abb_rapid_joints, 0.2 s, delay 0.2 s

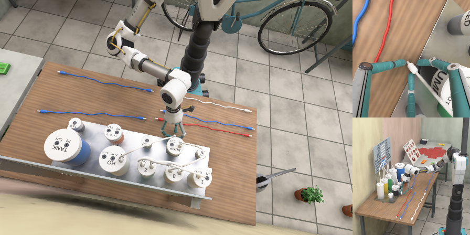R joints 25 41 -38 117 40 -89 67, 554 -219 29, 28 10 -95, 90 -37 23, 30, tips 0 -21 200, 18 11 199, -18 10 200. Torso joints 367. Base. Camera 808 -358 909, -36 17 -92, 13 98 13
MoveAbsJ [24.6,41.4,-38.0,117.4,39.9,-89.5,67.4], vmax, fine, tool0;
g_MoveTo 29.6;
Set_thumb [0.0,-21.3,199.5];
Set_index [18.2,11.0,199.3];
Set_middle [-18.2,10.4,199.7];
Set_torso [367.4];
Set_base [0.0,0.0,0.0];

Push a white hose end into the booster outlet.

MoveAbsJ [24.6,41.3,-38.0,117.3,39.7,-89.3,67.4], vmax, fine, tool0;
g_MoveTo 16.6;
Set_thumb [0.0,-16.3,199.5];
Set_index [12.2,7.0,199.3];
Set_middle [-13.2,7.4,199.8];
Set_base [0.1,-0.2,0.0];
